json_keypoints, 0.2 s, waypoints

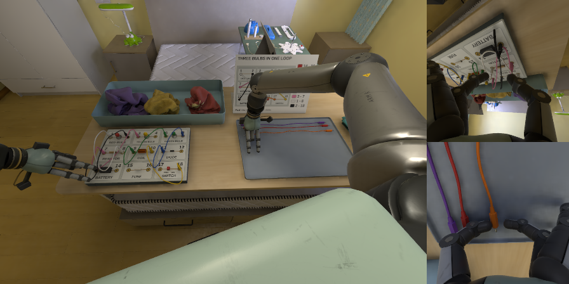R 563 -357 7, -4 2 -100, -98 20 5, 18, tips 0 -19 129, 23 102 129, 0 17 130, -23 102 129. L 568 361 148, 32 -40 -86, 76 66 -2, 32, tips 0 26 145, 23 -101 131, 0 -24 147, -23 -102 129. Base. Head -19 54. Camera 125 -23 684, 55 -19 -81, -32 -95 0
{"right": {"points": [568.8, -359.1, 127.2, 582.2, -361.0, 6.4, 544.7, -353.5, 8.2], "thumb": [0.0, -18.9, 128.8], "index": [23.0, 102.1, 129.2], "middle": [0.0, 17.1, 130.3], "ring": [-23.0, 102.4, 129.0]}, "left": {"points": [529.9, 409.1, 250.7, 587.9, 378.4, 147.0, 548.6, 344.3, 148.1], "thumb": [0.0, 25.9, 144.6], "index": [23.0, -100.7, 130.9], "middle": [0.0, -23.9, 146.5], "ring": [-23.0, -102.4, 129.1]}, "base": [0.0, 0.0, 0.000], "head": [-0.323, 0.944]}

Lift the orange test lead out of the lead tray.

{"right": {"points": [570.1, -358.6, 126.7, 582.7, -360.3, 6.0, 546.5, -353.2, 7.7], "thumb": [0.0, -17.3, 128.8], "middle": [0.0, 15.6, 130.3], "ring": [-23.0, 101.6, 129.7]}, "left": {"points": [528.7, 410.4, 254.2, 586.2, 379.3, 150.4, 547.9, 346.0, 151.6], "thumb": [0.0, 24.4, 144.6], "index": [23.0, -103.6, 128.0], "middle": [0.0, -22.3, 146.5], "ring": [-23.0, -103.0, 128.6]}, "base": [0.1, 0.0, 0.000], "head": [-0.321, 0.944]}
